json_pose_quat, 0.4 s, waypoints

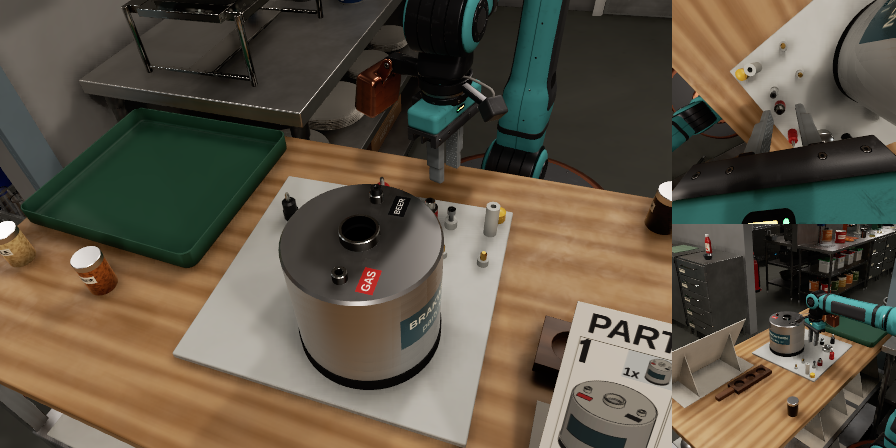R 549 37 157, 1 4 -100, 99 -13 0, 32. Base. Camera 1112 296 652, -54 -47 -70, -57 82 -11
{"arm": {"position": [0.549, 0.037, 0.157], "rotation": [0.014, -0.751, -0.660, -0.016], "gripper": 0.032}, "base": [0.000, 0.000, 0.000]}

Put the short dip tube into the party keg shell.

{"arm": {"position": [0.525, 0.040, 0.063], "rotation": [-0.001, -0.721, -0.692, -0.002]}}
